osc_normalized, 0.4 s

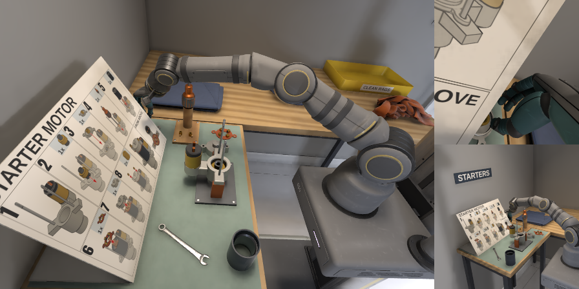R 665 -259 61, -2 -3 -100, 79 -61 0, 21, tips 13 23 104, 20 56 105, 6 56 105. Base. Camera 490 357 516, -9 -73 -68, -99 1 12

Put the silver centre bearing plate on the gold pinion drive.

[-0.002, 0.013, -0.181, 0.001, 0.018, 0.014, 0.48, 0.000, 0.000, 0.000, 0.000, 0.000, 0.000, 0.000, 0.000, 0.000, 0.000, 0.000, 0.000]
